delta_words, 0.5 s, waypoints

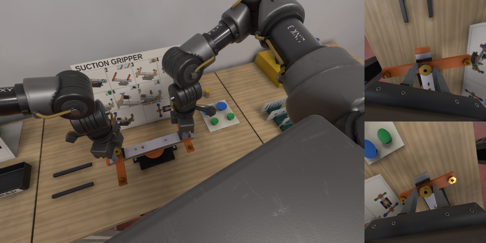R 6 565 339, -1 100 0, 14 0 -99, 38. L -229 564 254, 0 100 0, 6 0 100, 38. Base. Head -30 56. Camera 1539, 0 83 56, 100 0 0

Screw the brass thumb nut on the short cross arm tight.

R ccw 60 L ccw 60 B499500500 E501500
